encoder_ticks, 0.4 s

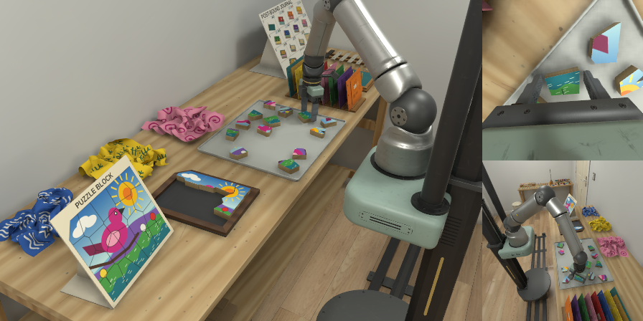R joints 25 49 -21 98 25 38 71, 452 -350 828, 0 0 -100, -75 66 0, 71. Torso joints 541. Base. Camera -132 1209 1651, 41 -74 -53, -87 -49 1
2336,2605,1814,3162,2337,2480,2859,71,541,0,0,2048

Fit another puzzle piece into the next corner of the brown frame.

2336,2605,1814,3162,2337,2480,2859,54,541,0,0,2048
